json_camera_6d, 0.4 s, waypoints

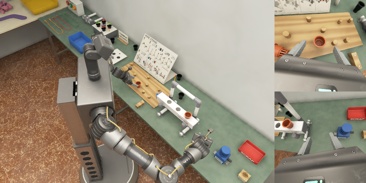R 427 289 1430, 39 0 92, 84 41 -36, 60. L -21 -86 1969, 66 32 68, 29 72 -63, 93. Base. Camera 2294, 0 -65 -76
{"right": {"position": [0.427, 0.289, 1.430], "rotation": [0.378, -0.912, -0.159, 0.838, 0.410, -0.361], "gripper": 0.060}, "left": {"position": [-0.021, -0.086, 1.969], "rotation": [0.691, -0.613, -0.382, 0.292, 0.721, -0.628], "gripper": 0.093}, "base": [0.000, 0.000, 0.000]}

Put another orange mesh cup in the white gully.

{"right": {"position": [0.427, 0.289, 1.430], "rotation": [0.378, -0.912, -0.159, 0.838, 0.410, -0.361], "gripper": 0.060}, "left": {"position": [0.015, -0.071, 2.006], "rotation": [0.698, -0.607, -0.381, 0.291, 0.726, -0.623], "gripper": 0.068}, "base": [0.000, 0.000, 0.000]}
